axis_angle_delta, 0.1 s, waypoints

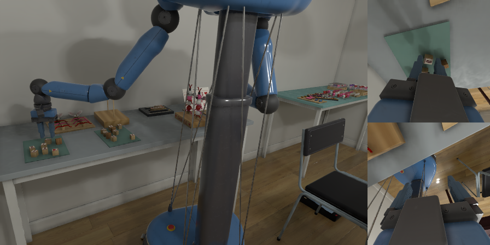R 219 -216 93, 0 0 -100, 0 -100 0, 94. L 243 719 47, 0 -1 -100, -14 -99 1, 32. Base. Camera -927 495 512, 88 -34 -34, -34 -94 6

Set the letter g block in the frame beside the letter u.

right position: 0.0 0.0 0.1; rotation: -0.71 0.70 0.08 0.2
left position: 0.0 0.0 -1.1; rotation: 0.23 -0.09 -0.97 1.1
base: 0.0 -0.1 0.0
